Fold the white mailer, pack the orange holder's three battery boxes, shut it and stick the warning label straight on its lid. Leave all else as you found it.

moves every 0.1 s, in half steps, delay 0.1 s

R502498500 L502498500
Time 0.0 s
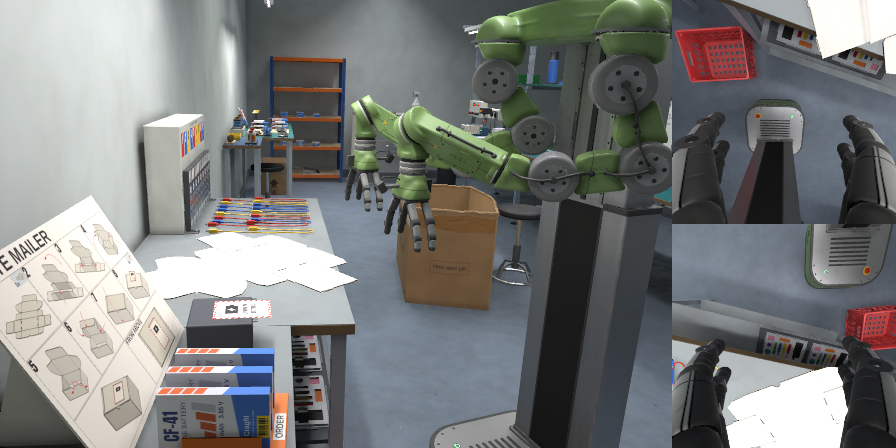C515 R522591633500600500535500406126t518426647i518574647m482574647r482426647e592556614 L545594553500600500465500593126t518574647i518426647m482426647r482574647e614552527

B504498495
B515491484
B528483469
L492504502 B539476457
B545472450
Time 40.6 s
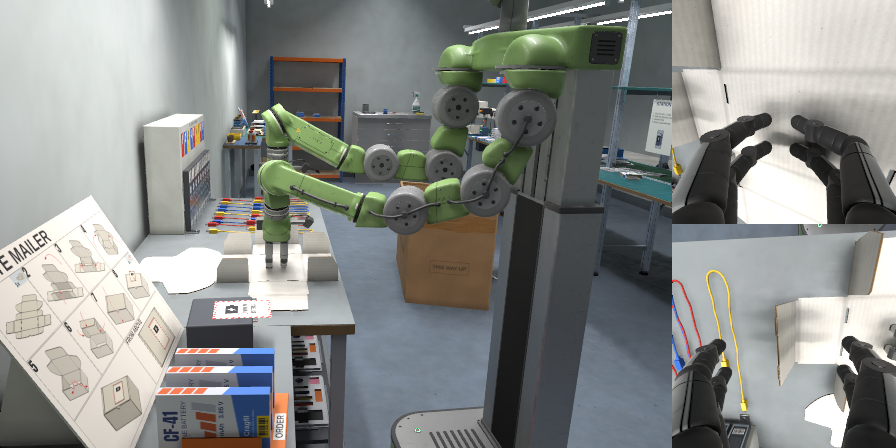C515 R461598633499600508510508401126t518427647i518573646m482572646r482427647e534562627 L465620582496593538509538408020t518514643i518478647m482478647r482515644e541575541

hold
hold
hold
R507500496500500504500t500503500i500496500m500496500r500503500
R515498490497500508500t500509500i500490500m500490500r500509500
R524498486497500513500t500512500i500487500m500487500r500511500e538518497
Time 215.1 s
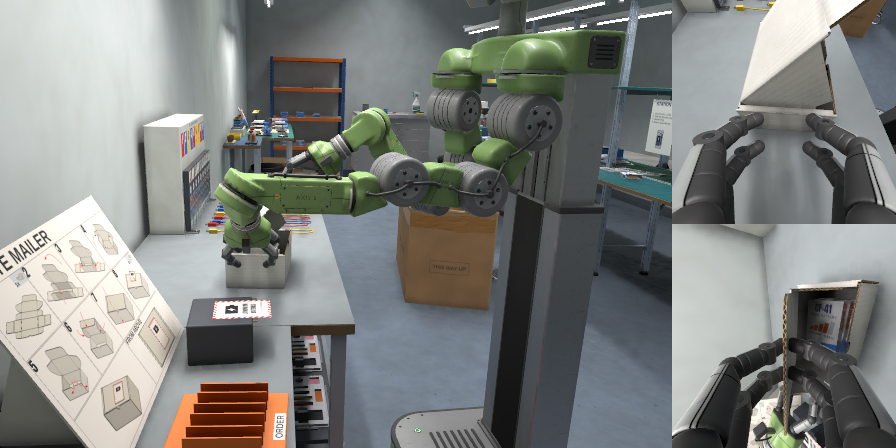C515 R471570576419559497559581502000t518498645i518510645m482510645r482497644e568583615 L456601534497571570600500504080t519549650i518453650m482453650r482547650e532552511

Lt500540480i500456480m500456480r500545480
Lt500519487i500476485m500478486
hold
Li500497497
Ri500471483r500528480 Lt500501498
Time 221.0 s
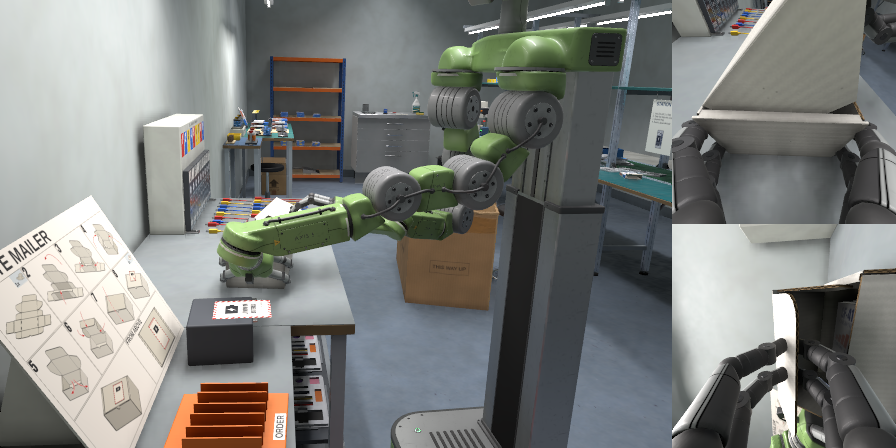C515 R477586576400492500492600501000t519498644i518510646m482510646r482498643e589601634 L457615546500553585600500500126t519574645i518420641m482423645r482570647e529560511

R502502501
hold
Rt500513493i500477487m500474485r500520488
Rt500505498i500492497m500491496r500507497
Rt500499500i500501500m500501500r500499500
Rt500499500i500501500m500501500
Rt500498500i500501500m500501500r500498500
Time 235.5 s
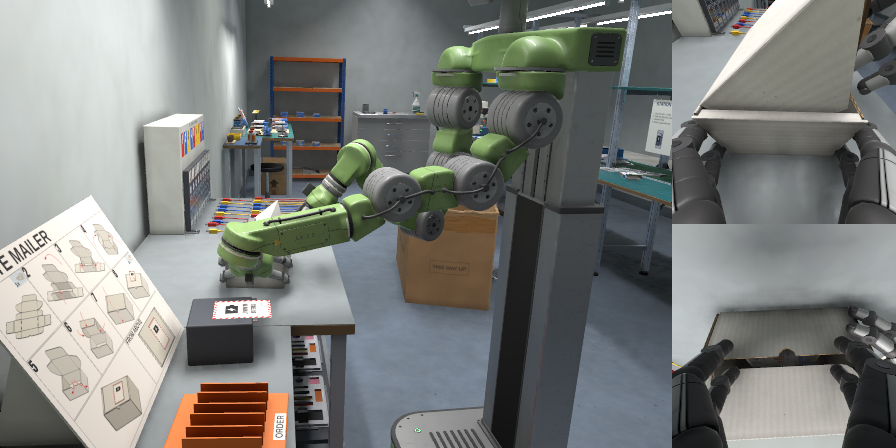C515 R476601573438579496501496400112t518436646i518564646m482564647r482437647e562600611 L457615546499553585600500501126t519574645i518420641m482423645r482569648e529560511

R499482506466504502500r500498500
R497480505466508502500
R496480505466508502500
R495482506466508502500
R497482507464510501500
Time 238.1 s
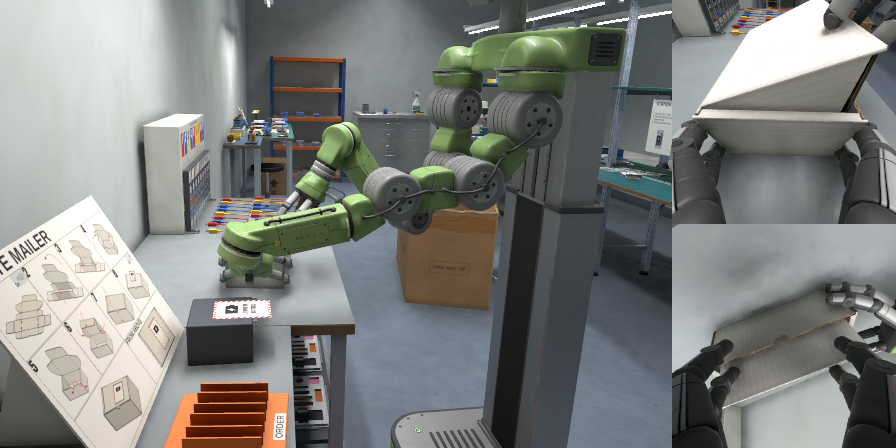C515 R474596573451587490478477405112t518436646i518564646m482563647r482439647e553594609 L457615546499553585600500501126t519574645i518419641m482423645r482569648e529560511

R509506495534498494500m500501500r500498500
R504508500530490497500r500497499
R497512501526482501500
R492516503516476503500
R491520505505472504500r500499500
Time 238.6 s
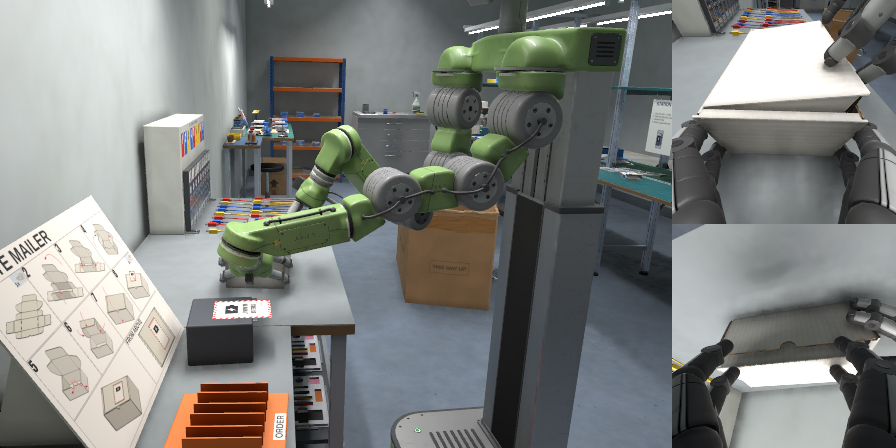C515 R474599572452587510486503401112t518436646i518564646m482563647r482437646e553590604 L457615546499553585600500501126t519574645i518420641m482423645r482569648e529560511

R493524506496478503500
R498524504493486501500m500502500
R500518504
R501514503497496501500
hold
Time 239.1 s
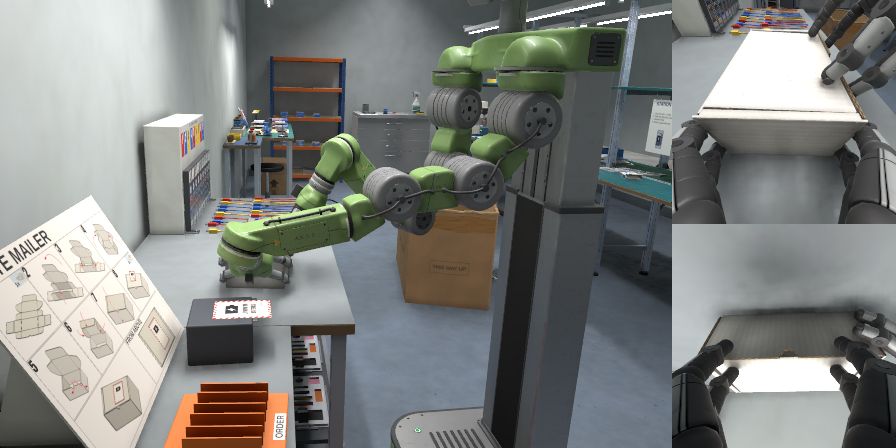C515 R473604573450587501499501400112t518436646i518564646m482564647r482436646e555594607 L457615546499553585600500501126t519574645i518420641m482423645r482570648e529560511

Ri500500501
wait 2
R502494501 Lt500498501i500505503m500514505r500485504
R502480501 Lt500499500i500500501m500500501r500500501
R500458500 L503496499t500501500i500499499m500499499r500501500
R502444501 L500492496t500502500i500500499m500499499r500501500e496506498
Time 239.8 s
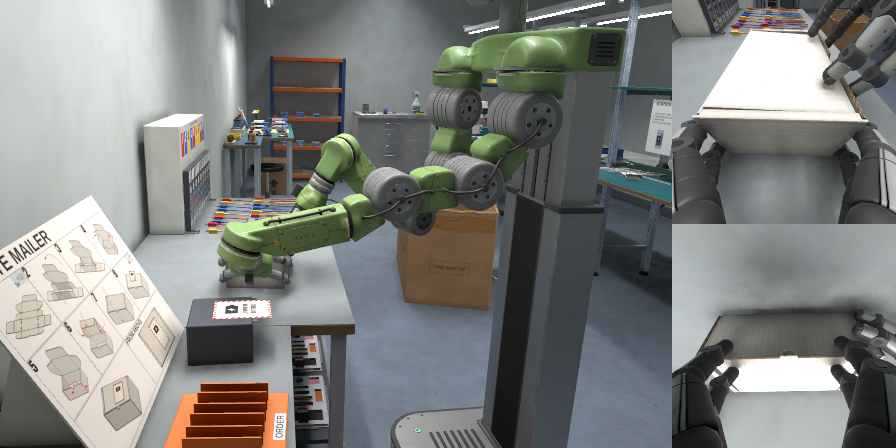C515 R473601573450586500500500400112t518436646i518564647m482565647r482436646e554593607 L457615546499553585600500500126t519575645i518417641m482421645r482571647e529560511

R502452501m500499500 L498474486494500499500t500503500i500499499m500499499r500501500e502510496
R502468501e492488494 L497452474488500501500t500503499i500497498m500497498r500502499e506500496
R502484501e493498497 L500432467482500500500t500510494i500488494m500491494r500513492e506482496
L502426463478500500500t500514490i500483490m500486490r500518488
R501496503 L503438470482500500500t500514489i500485491m500485490r500519488
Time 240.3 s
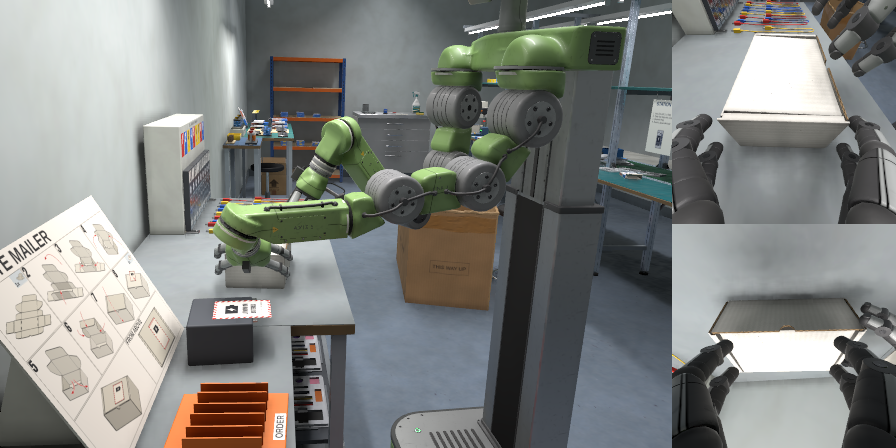C515 R473593573450586500500500400112t518436646i518564647m482564647r482436646e552590605 L456607540499559581600500501126t519580643i518414638m482418642r482575646e531560510

L502458481489500499500t500509493i500491494m500491494
L503480493494500499500m500497498
R502500501
Li500501500
Li500503502
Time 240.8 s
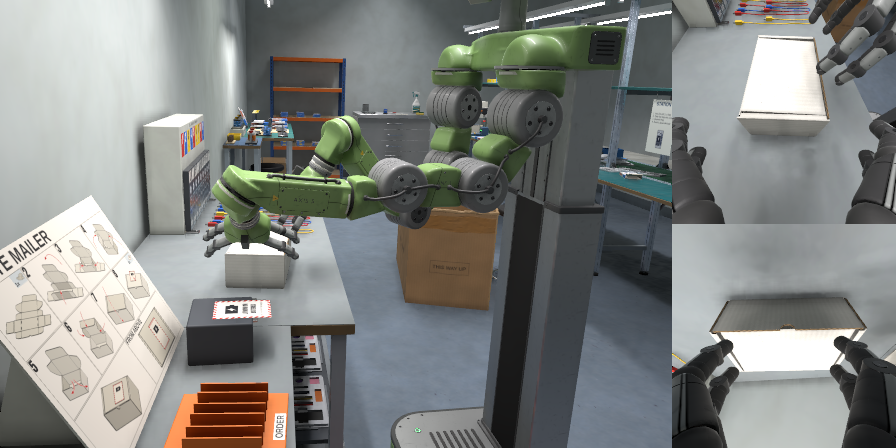C515 R473592573450587500500500400112t518436646i518564647m482564647r482436646e551590605 L456598535499567574600500501126t519595632i518398629m482406634r482594634e532555510

L502498501i500504502
Li500503502
R500498504501494498500t501506501i500495500m500495500r500506501 L504492495t500495504i500506503m500506504r500495503
R497496507504486497500t501512501i500490500m500489500r500512501 L509478486t500489508i500510506m500511508r500489507
R492492512511472496500t500512500i500489500m500489500r500512500 L520462467498500504500t500488509i500512508m500512508r500489508
R487488518517456493500i500489500m500489500r500511500 L533446449496496509500t500489508i500512509m500512508r500488508
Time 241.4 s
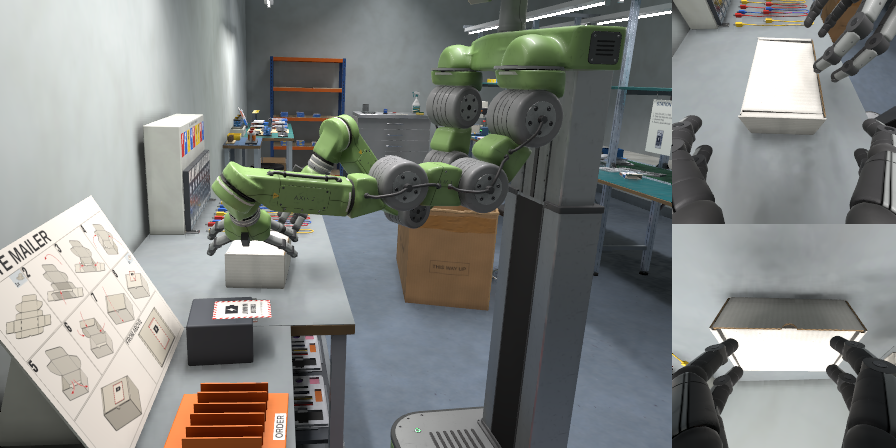C515 R472592573451587499507502400098t519444647i518558647m482557647r482444647e551589605 L457595533499567574600501501126t519587638i518410636m482412638r482587638e532554509

R483484521521446492500t500504500i500489500m500488500r500510500e484486506 L542450440490492517500t500490506i500511508m500513507r500488507e555514486
R483484523522444491500t500504500i500489500m500488500r500511500 L547466443483488527500t500491505i500512507m500512505r500487505
R483484523522444491500t500505500i500489500m500488500r500511500 L553484445478484538500t500492503i500514505m500512503r500488503
R482484525522444491500t500507500i500489500m500488500r500511500 L557490445474480545500t500494501i500514502m500510501r500490501
R480486524522442491500t500508500i500488500m500488500r500512500 L555492449475480543500t500494500i500511500m500512500r500489500
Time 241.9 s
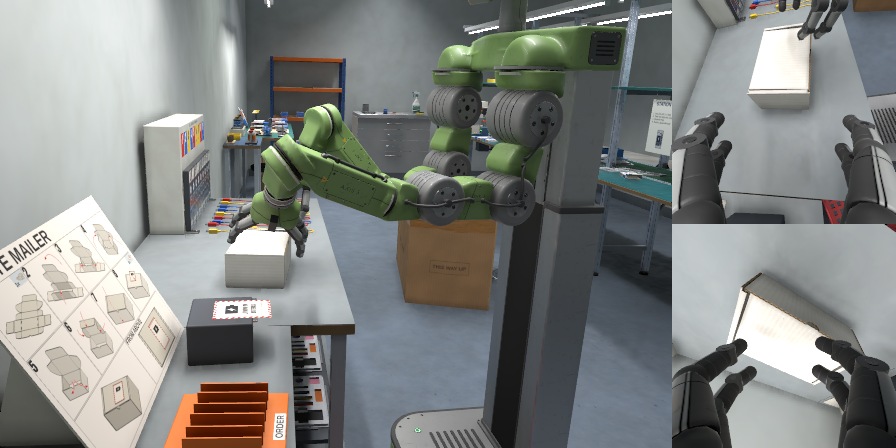C515 R467589579461592494554518418073t518453647i518542647m482540647r482460647e545582608 L468587517474574562596526510126t519572647i518428647m482431647r482569647e549561508

R481486522522442491500t500509500i500488500m500488500r500512500 L547494456478484538500t500495500i500511500m500511500r500488500
R481486522522442491500t500510500i500488500m500488500r500513500 L537498460480486533500t500494500i500512500m500511500r500488500
R481486522522442491500t500512500i500487500m500488500r500513500 L532502460482486529500t500490500i500512500m500512500r500488500
R481486522521442492500t500512500i500487500m500487500r500513500 L530506461482488529500t500490500i500512500m500511500r500488500
R482486520521442492500t500512500i500492500m500494500r500506500 L528510460481488531500t500490500i500512500m500511500r500488500
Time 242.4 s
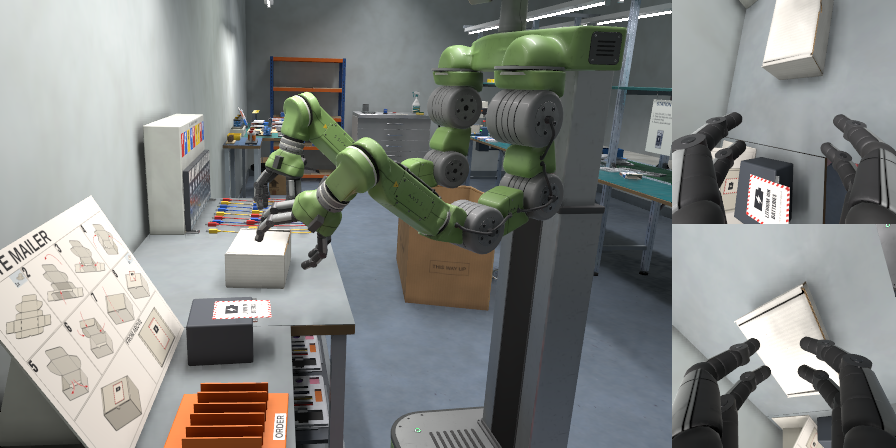C515 R462586584473596496589524461040t518468647i518524647m482522647r482478647e539570609 L478586505442570542580558515098t519561647i518447647m482448647r482552647e571576514

R481488517520442494500t500512500i500494500m500495500r500506500 L526512459483486532500t500491500i500512500m500512500r500488500
R481492513519442498500t500507500i500497499m500498499r500503499 L522516457483486532500t500491500i500512500m500512500r500488500
R479496508518440500500t500506498i500487496m500488496r500512496 L517522455481486531500t500491500i500512500m500512500r500488500
R479498503515440501500t500502500i500498500m500499500r500501500 L512528452481486531500t500490500i500512500m500512500r500488500
R478500500513440502500t500503499i500498499m500498499r500503499 L507534452483486532500t500490500i500512500m500512500r500488500
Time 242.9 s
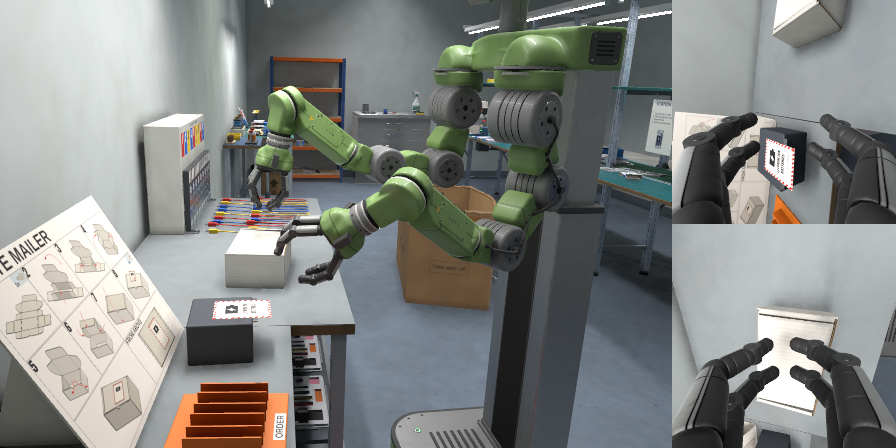C515 R456584587478598500596522517013t518482646i518512645m482512645r482489645e534561610 L482590492420555522559580512066t519546647i518464647m482465647r482534647e586588520

R478500500513440502500t500508498i500492497m500492497r500509497 L503538451483484532500t500490500i500512500m500512500r500488500
R479500503514440502500t500502501i500503501m500503501r500497501 L502540450483484532500t500488500i500512500m500507500r500494500
R479500503514440502500t500502499i500497499m500497499r500502499 L500540449481486531500t500488500i500505500m500506500r500495500
R479500503513440502500t500498501i500507502m500507502r500492502 L499534455483488527500t500488500i500505500m500504500r500496500
R478500500513438500500 L500526467489490519500t500494500i500502500m500502500r500498500
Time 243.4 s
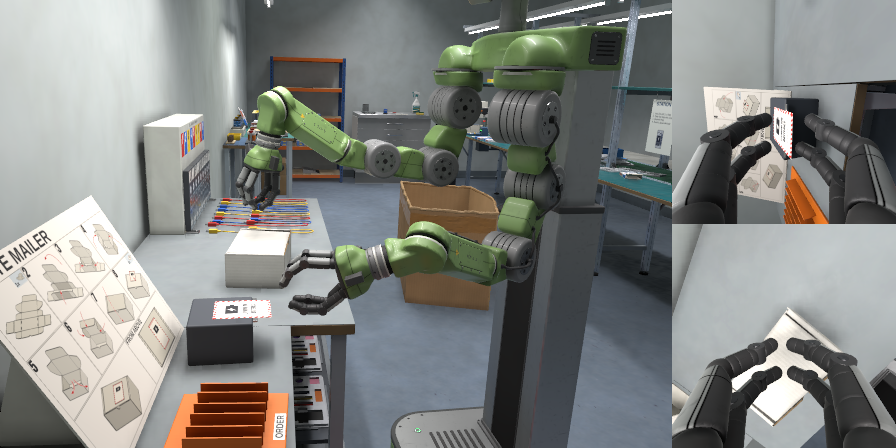C515 R450584588478597500572516568008t518486645i518510645m482510645r482490645e530557609 L482600478406533504533594504034t519529647i518479647m482478647r482522647e595596527

R478500500513438500500 L502514481494494513500t500496499i500509498m500509498r500492498
R479500503513440502500t500499501i500502501m500502501r500498501 Lt500498500i500501500m500501500r500499500
R479498503513440502500 L502500501499498502500t500497499i500502499m500503499r500498499
R479498503513440502500 Lt500493498i500507497m500508497r500492497
R481498502512450503500 Lt500497500i500498500m500498500r500502500
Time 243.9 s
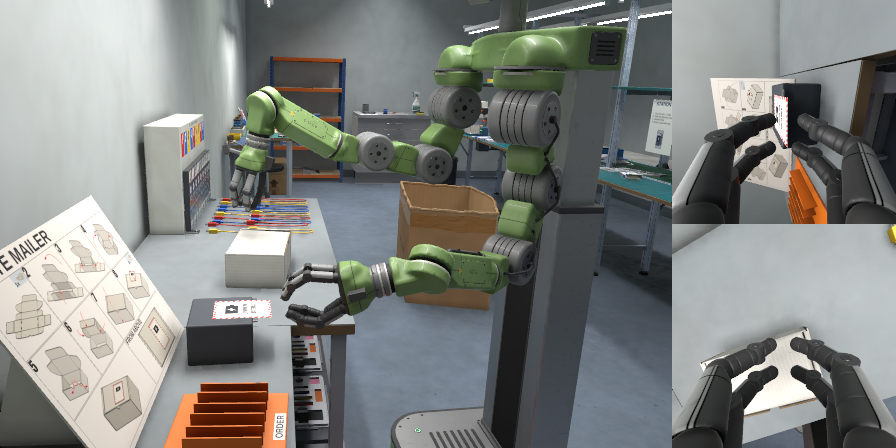C515 R443585588478598500524505597014t518485647i518515647m482515646r482485647e526552609 L482602474403525499525597501023t519522646i518483646m482483646r482517646e597599529

R488500501508464502500e497472501 Lt500498499i500503499m500503499r500497499e498502499
R495500502504478500500 Lt500501501i500494502m500494502r500506502
R499498502502490501500
hold
hold
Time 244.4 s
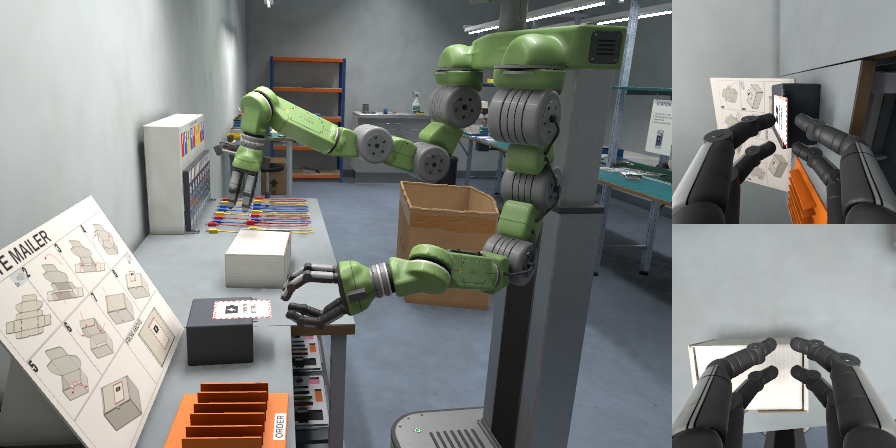C515 R441585588478598500500500600014t518485647i518515647m482515646r482485647e525547609 L482603475403525499525597501021t519519646i518482646m482482646r482518646e597599529

hold
L487506498498500504500
L473514496498500508500
L463514498
L462510500500500504500
L471506501
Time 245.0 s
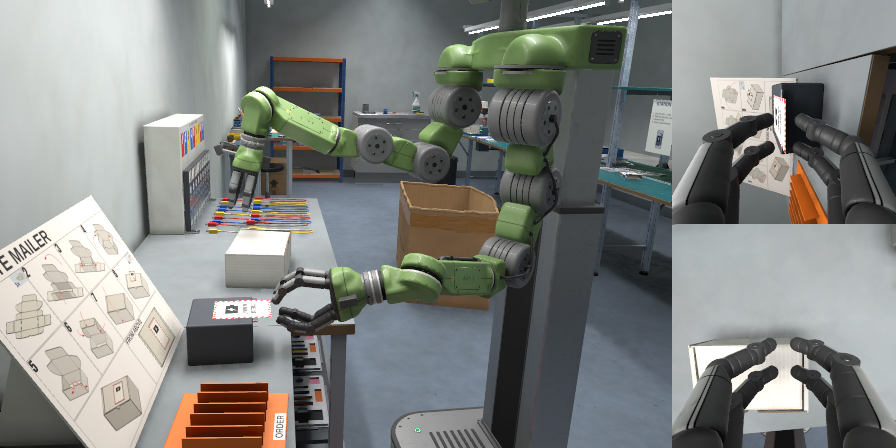C515 R441585588478597500500500600014t518485647i518515647m482515646r482485647e525547609 L477605474402522499522598501022t519519646i518481646m482481647r482519646e594600526

L482502500499500502500
L493498501
hold
hold
hold
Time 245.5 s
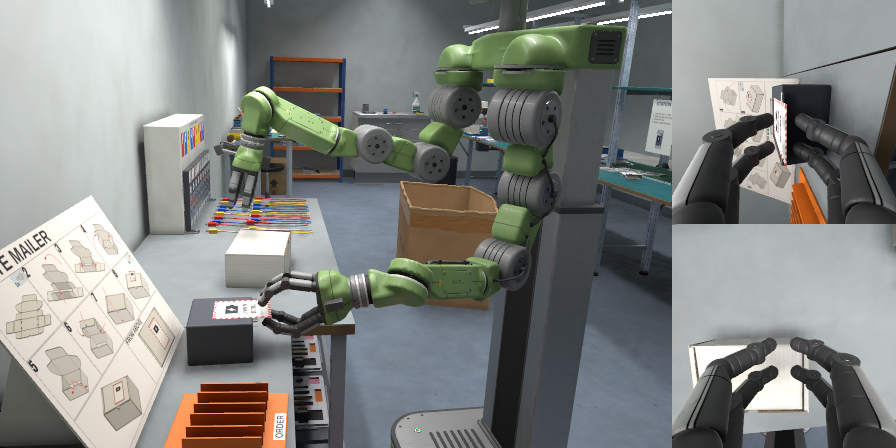C515 R441585588478597500500500600014t518485647i518515647m482515646r482485647e525547609 L472606474402521499521598500022t519519646i518481646m482481647r482519646e592600524

Lt500498500i500502500m500503500r500498500
Lt500496500i500504500m500505500r500496500
Li500504500r500496500
Lt500496500i500504500m500505500r500496500
Lt500496500i500504500m500505500r500496500
Lt500496500i500504500m500505500r500496500
Lt500496500i500504500m500505500r500496500
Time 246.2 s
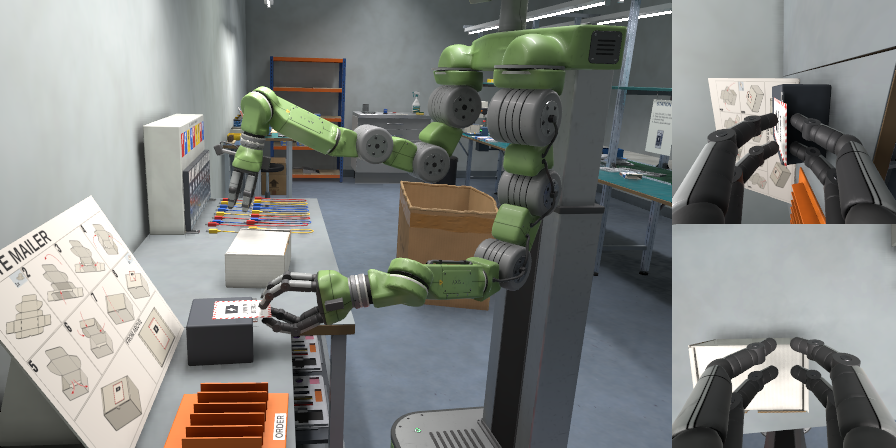C515 R441585588478597500500500600014t518485647i518515647m482515646r482485647e525547609 L472606474402521499521598500012t519514646i518486646m482488647r482514646e592600524

Lt500496500i500504500m500505500r500496500
Lt500496500i500505500m500505500r500496500
Lt500496500i500505500m500504500r500495500
Lt500496500i500505500m500501499r500495500
Lt500498500i500501500m500502499r500497500
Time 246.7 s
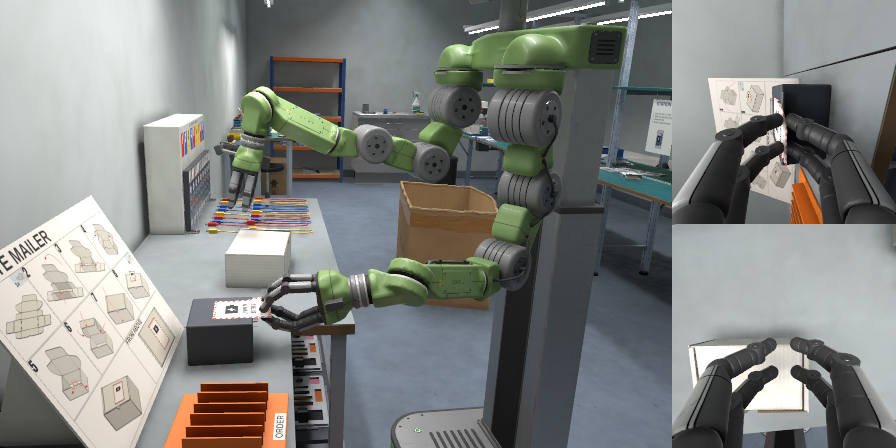C515 R441585588478597500500500600014t518485647i518515647m482515646r482485647e525547609 L472606474402521499521598500000t519508646i518492647m482493647r482509647e592600524

Lt500497498i500506497m500508496r500494497
L504496502t500493496i500513493m500515493r500489494
L506488501t500490495i500517492m500519491r500485492
L513470502501500494500i500515493
L515450505502500487500t500490495i500514493m500517492
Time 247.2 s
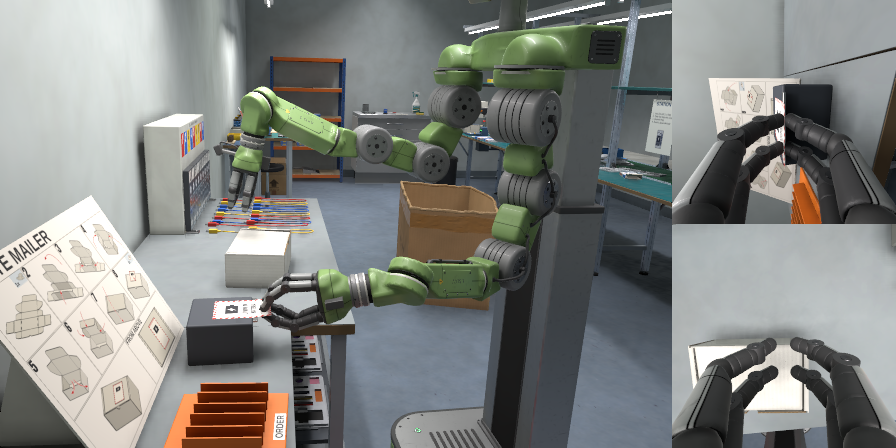C515 R440585588478597500500500600014t518485647i518515647m482515646r482485647e525547609 L472605474402521499521598500000t519507646i518494646m482495646r482506646e592600524

L508430517504502478500
L494420537505504471500
L478434569502506472500
L466456599500508480500
L463470615502510486500
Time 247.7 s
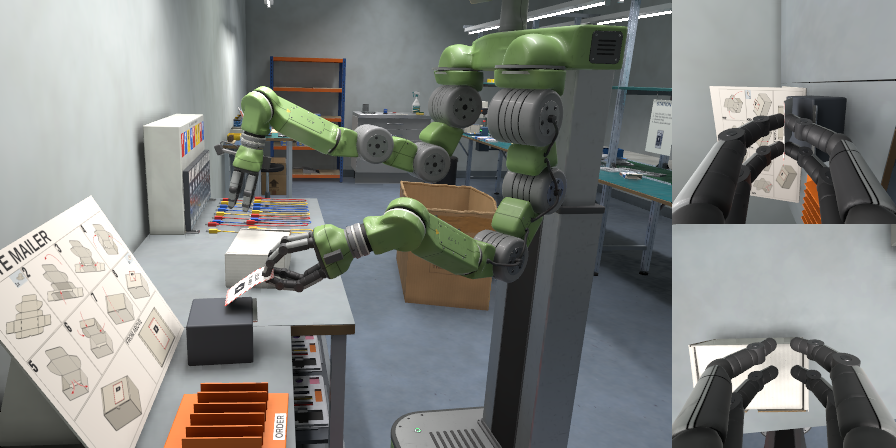C515 R441585588478597500500500600014t518485647i518515647m482515646r482485647e525547609 L472589482408539502539592502000t519506646i518494646m482495647r482506646e588594522

L465472621502512487500
L468474618501512489500
L472478615502510492500
L476484615502508492500
L481486615501508494500
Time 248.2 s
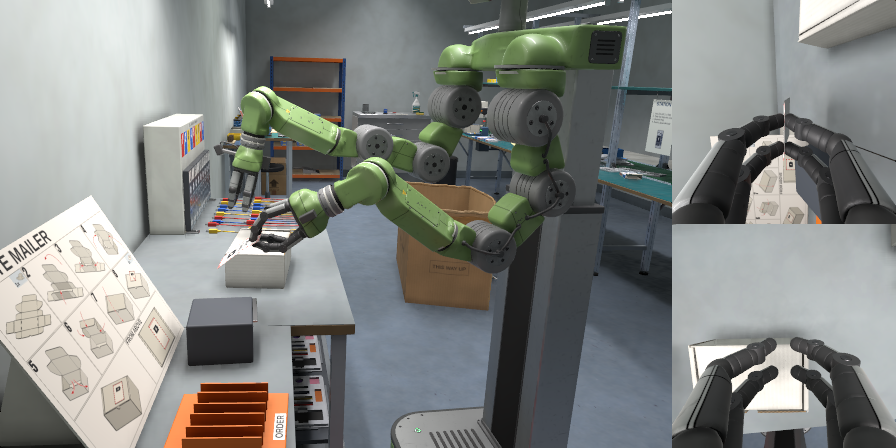C515 R441585588478597500500500600014t518485647i518515647m482515646r482485647e525547609 L462583512414549510549587499000t519506646i518494646m482495647r482506646e582590524

L488490614502506496500
L493494612501504498500
L500498608
L502500607
L506504605501502503500
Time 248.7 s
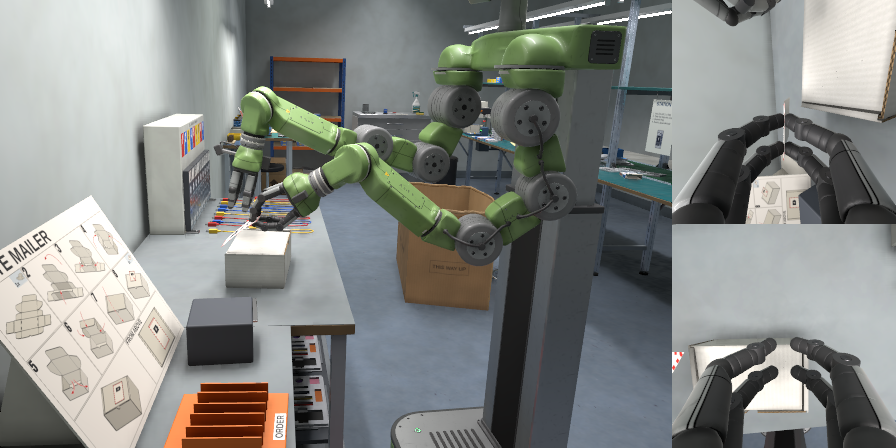C515 R441585588478597500500500600014t518485647i518515647m482515646r482485647e525547609 L459581542416552513552585497000t519506646i518494646m482495647r482506646e578588530

R502498501 L508504605501500503500
L508504604501500503500
L509502597500500504500
L509504575
L507502550
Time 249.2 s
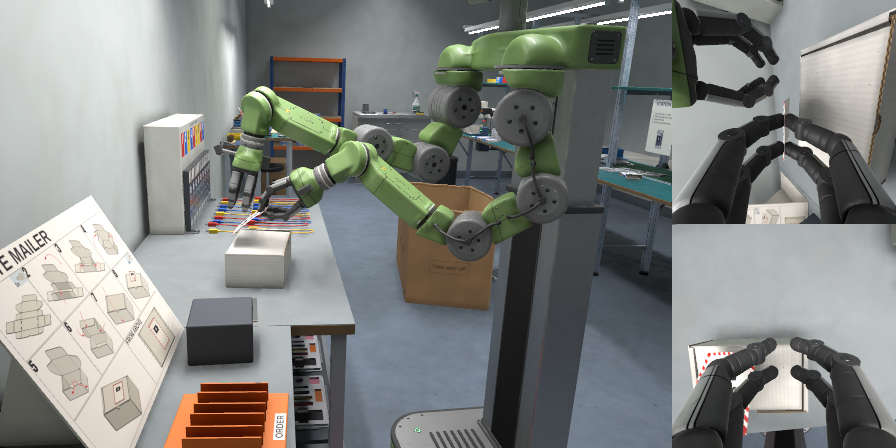C515 R441585588478597500500500600014t518485647i518515647m482515646r482485647e525547609 L460582570415550513550586497000t519506646i518494646m482495647r482506646e577588536

L504500524
hold
hold
hold
hold
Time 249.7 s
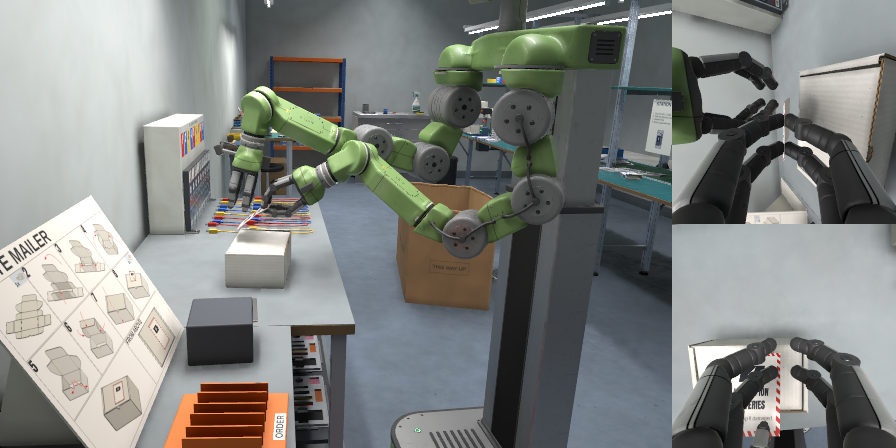C515 R441585588478597500500500600014t518485647i518515647m482515646r482485647e525547609 L461583577414550513550587497000t519506646i518494646m482495647r482506646e576587539

R503502495 L503508499
R504508486 L503516499501500498500
R505514476 L503528499501500494500
R507520466 L507536499500500491500e498510499
R507522461 L513538500500500491500
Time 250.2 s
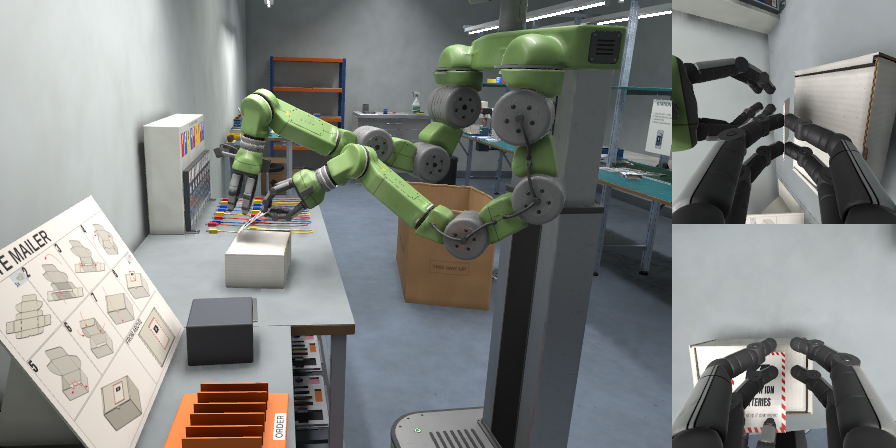C515 R441587585478597500500500600014t518485647i518515647m482515646r482485647e525548608 L461586577415552514552586497000t519506646i518494646m482495647r482506646e576588538

R506522463 L518532500500500491500
R505514471 L517524501501500494500
R504512482 L515524501500500496500
R504504491 L511518501500500496500
L506510501
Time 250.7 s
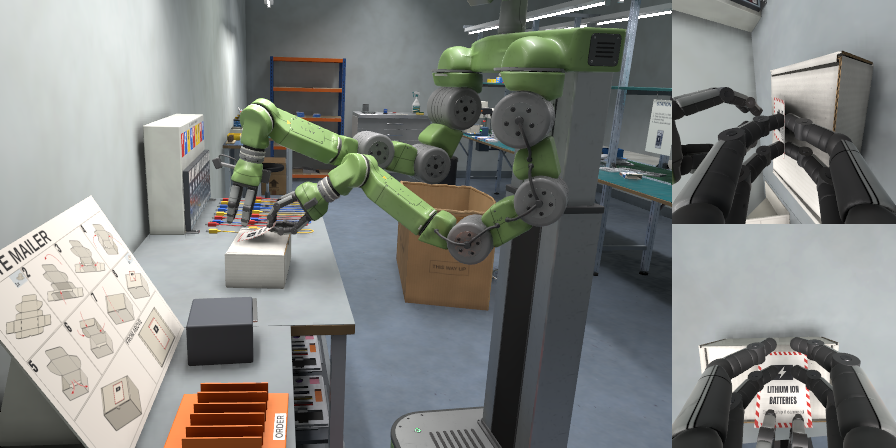C515 R442592577478597500500500600014t518485647i518515647m482515646r482485647e525551604 L465595577419557513557582498000t519506646i518494646m482495647r482506646e579590537

R502500501 L504504500i500513494m500517491
hold
hold
hold
hold
R504508502
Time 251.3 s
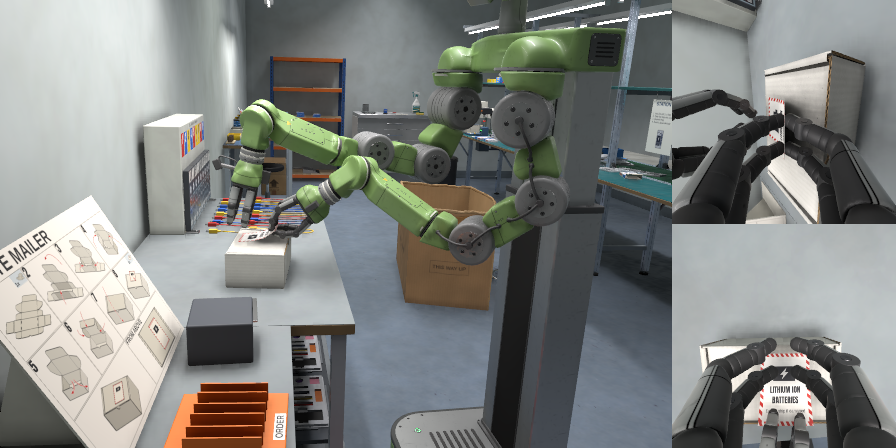C515 R442592577478597500500500600014t518485647i518515647m482515646r482485647e525551604 L465596577420558514558581498000t519506646i518494646m482495646r482506646e579590537

R507520503
R507528503
R507530503
R506530501
R503522499
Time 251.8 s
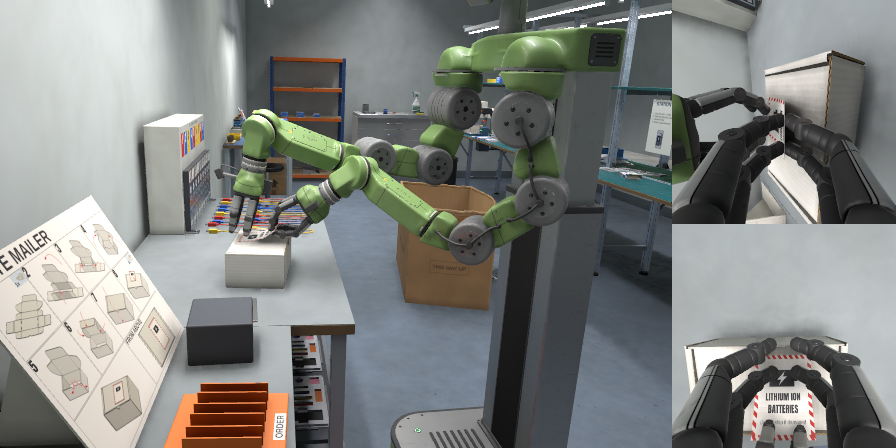C515 R443599578478597500500500600014t518485647i518515647m482515646r482485647e527555605 L465596577420558514558581498000t519506646i518494646m482495646r482506646e579590537

R503514499
R502516501
hold
Rr500499501
hold
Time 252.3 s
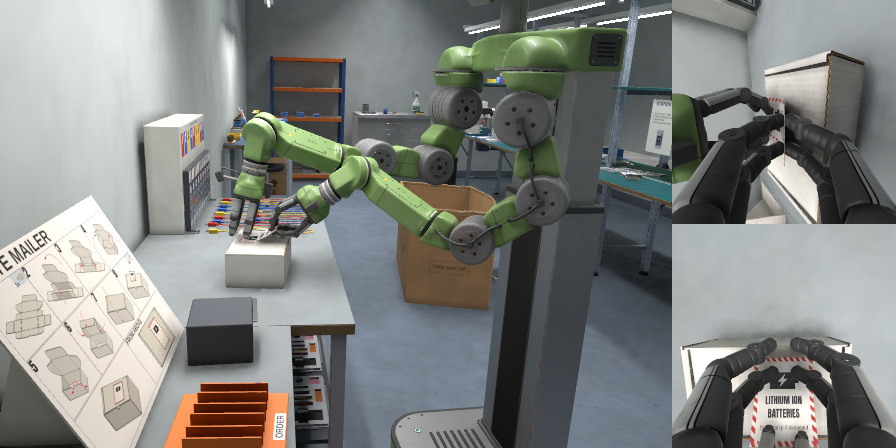C515 R443599577477597500500500600014t518485647i518515647m482515646r482486646e527556605 L465596577420558514558581498000t519506646i518494646m482495646r482506646e579590537

Rm500500501
Lt500494497i500510495m500513493r500489494
Rm500499502 Lt500498499i500503498m500505498r500496498
Lt500501500i500499500m500499500r500501500
Rr500498501 Lt500501500m500498500r500501500
Lt500502500i500498500m500498500r500502500
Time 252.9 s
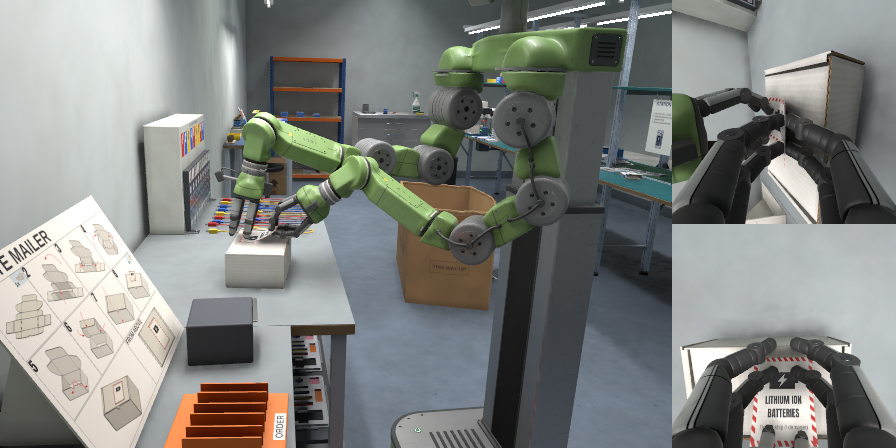C515 R443599577478597500500500600014t518485647i518515647m482515646r482485646e527556605 L465596577420558514558581498000t519507646i518494646m482494647r482507646e579590537

Rr500499501 Lt500502500i500497500m500498500r500502500
Lt500506500i500493500m500493500r500506500
Rm500501501 Lt500513500i500488500m500487500r500513500
Lt500514500r500513500
Lt500512500i500493501r500511500
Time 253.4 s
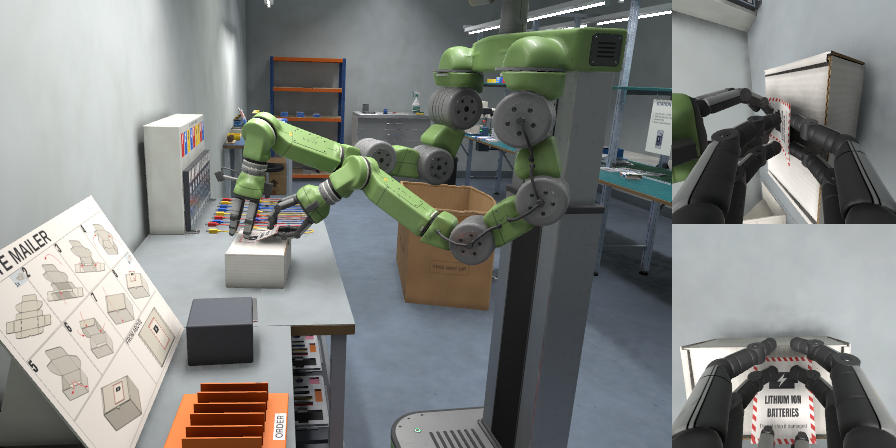C515 R443599578478597500500500600014t518485647i518515647m482514646r482485646e527556605 L465596577420558514558581498012t519515646i518487646m482488647r482514647e579590537

Rm500501502 Lt500507500r500507499
Lt500502499i500501500m500502499r500502499
Lt500494499i500507498m500508498r500493498
Lt500488497i500513495m500514495r500486496
Lt500486497i500515494m500516494r500482495
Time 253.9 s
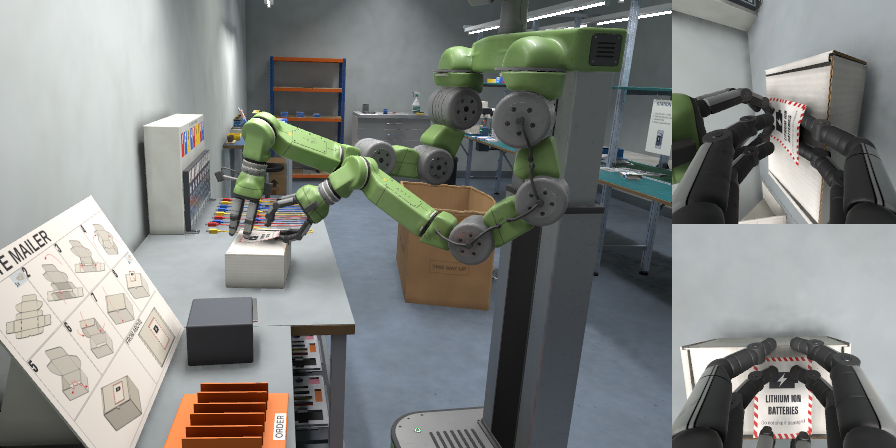C515 R443599577478598500500500600014t518485647i518515647m482514647r482485647e527556605 L465596577420558513558581498026t519524646i518482646m482483646r482522646e579590537

Lt500491498i500510496m500511496r500488496
Rm500502502 L504498500t500497500i500503500m500504500r500495499
L507496499t500501501i500498502m500499502r500500501
L512496499t500502501i500496503m500498502r500501501
L518496500t500501501i500496503m500497502r500501501
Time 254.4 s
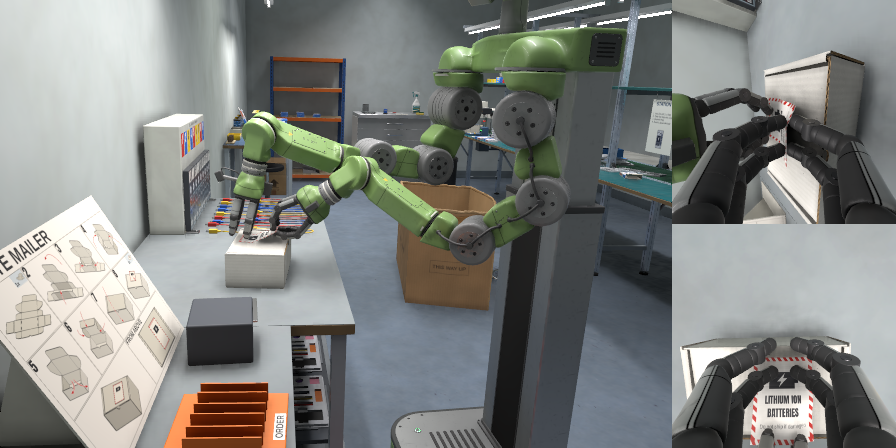C515 R443599577478598500500500600014t518485647i518515647m482514647r482485647e527556605 L466596577420558514558581498003t518513645i518494642m482495643r482510644e579590537

L527496499m500497502
L533494500i500498502
Rm500504502 L535494501
Rm500506502r500497502 L527496499t500502501i500493502m500492502r500504500
Rm500507502 L518498500t500506501i500490501m500488502r500509500
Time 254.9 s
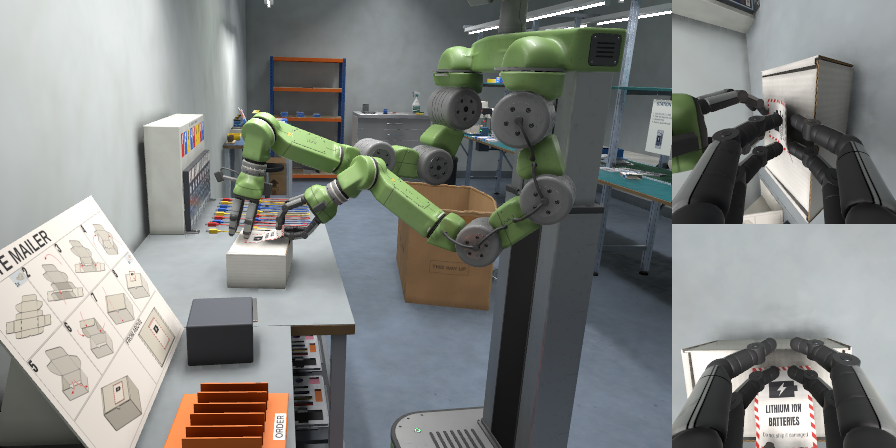C515 R443599577478598500500500600014t518485647i518515647m482511646r482487646e527556605 L471596577420558514558581498008t518514646i518490646m482492645r482513647e583591535

Rm500508503r500496502
Rm500508503 Lm500494500r500505500
Rm500509503r500495502 Lr500501500
Rr500494502
Rm500510503
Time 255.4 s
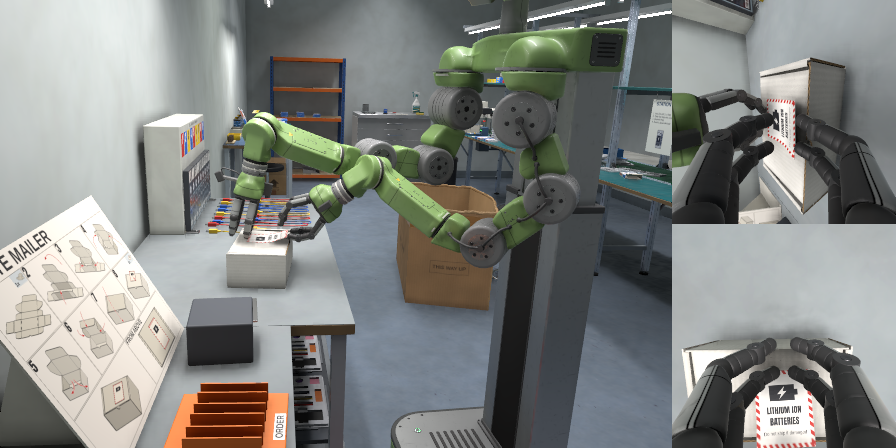C515 R443599577478597499500501600014t518485647i518515647m482512646r482487646e527556605 L473596577420558514558581498024t518520647i518480647m482481647r482521647e585591535

hold
Rm500511504r500493503
Rm500512504 L499500502
Rr500492503
Rm500513504
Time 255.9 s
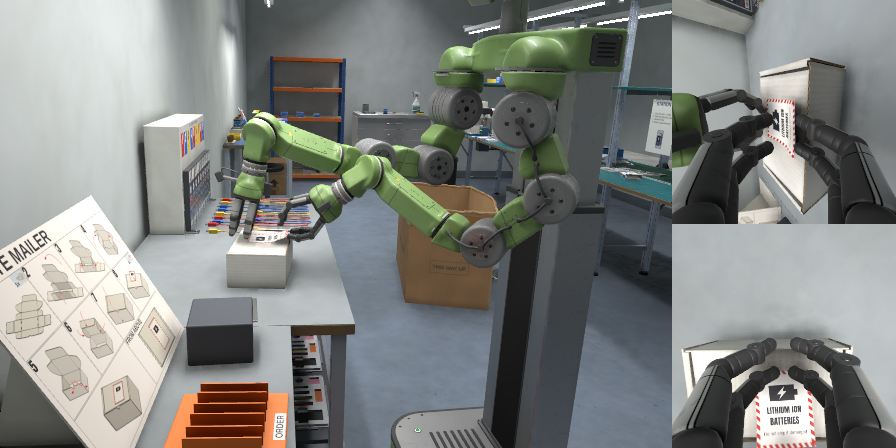C515 R443600577478597499500501600014t518485647i518515647m482512646r482487646e527556605 L473596577420558514558581498024t518520647i518480647m482480646r482520647e585591535

hold
Rm500514504r500491504
hold
Rm500514504 L501498494
Rm500513504r500490503 L504492482
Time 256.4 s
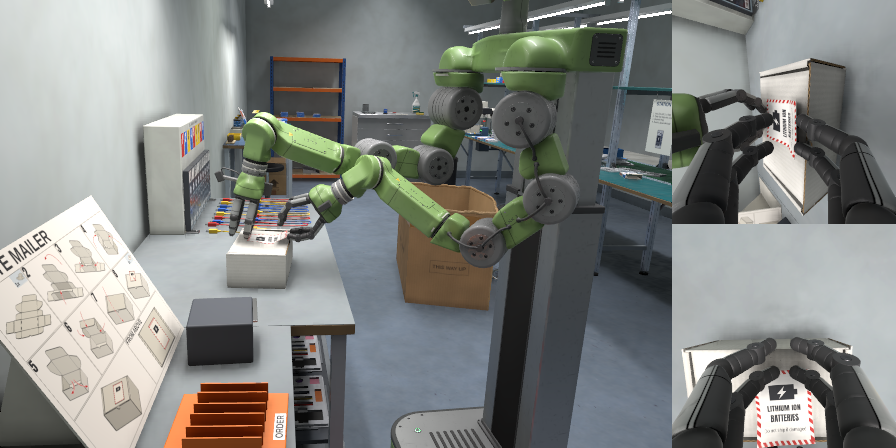C515 R443599577478597499500501600014t518485647i518515647m482514646r482487646e527556605 L473596577420558514558581498024t518520647i518480647m482480646r482520647e585591535

R505516504m500513504r500490503 L505486461
R507516508 L508478437
R515518511r500490503 L499472422
R525518518 L487470416
R538520518 L473472416
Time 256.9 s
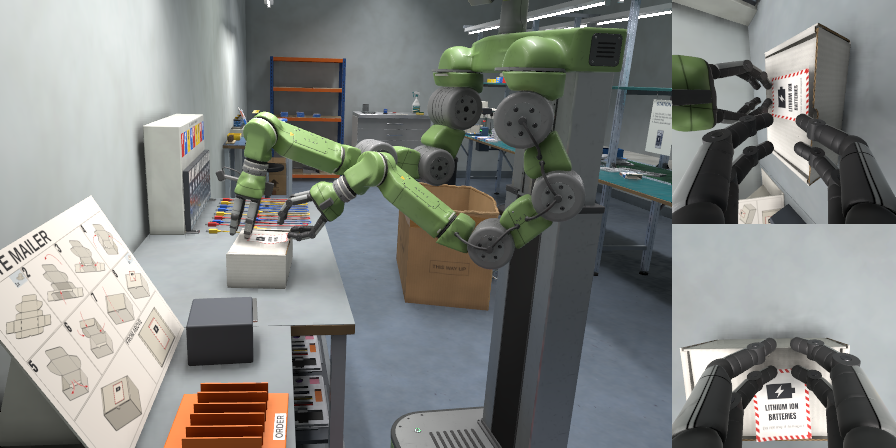C515 R444599578477597499500501600014t518485647i518515647m482517647r482483647e528556605 L474591564420558514558581498024t518520647i518480647m482480646r482520647e588591532

R549520512m500509503r500496502 L464472417
R555522506m500507502r500499501 L461472419
R558522503m500505502r500500501 L463474420
R556520502m500503502r500502500 L469478434
R553514501m500502502r500502500 L480484453
